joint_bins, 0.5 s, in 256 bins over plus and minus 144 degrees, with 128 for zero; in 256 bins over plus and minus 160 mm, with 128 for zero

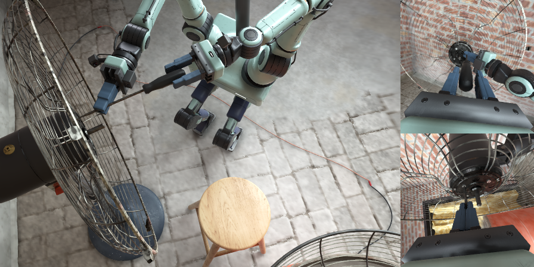R joints 80 -14 94 82 -18 -1 -80, 545 -86 1065, 97 23 -1, -1 1 -100, 5. L joints 17 -27 39 107 86 15 91, 379 19 1071, 85 -53 -3, -53 -85 8, 38. Torso joints 18. Camera 762 321 1775, -36 -21 -91, -51 86 1

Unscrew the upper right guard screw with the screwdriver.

127 128 127 128 128 128 128 0 121 130 125 128 123 124 74 104 128
